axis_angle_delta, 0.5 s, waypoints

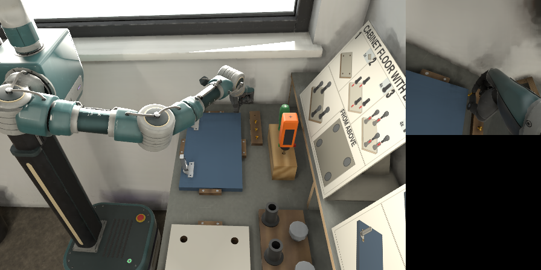R 605 226 49, 9 -8 -99, 27 96 -5, 0, tips 18 36 106, 19 55 108, 7 44 68, -10 41 60, -21 40 54. Base. Camera 608 -721 851, -11 70 -70, 99 10 -6

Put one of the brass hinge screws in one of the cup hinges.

position: -7.1 -1.1 0.4; rotation: -0.09 -0.01 1.00 34.8; thumb: 0.0 0.3 -0.1; index: 0.0 -0.2 -0.1; middle: 0.0 0.0 -0.1; ring: 0.0 0.0 0.0; little: 0.0 0.0 0.0
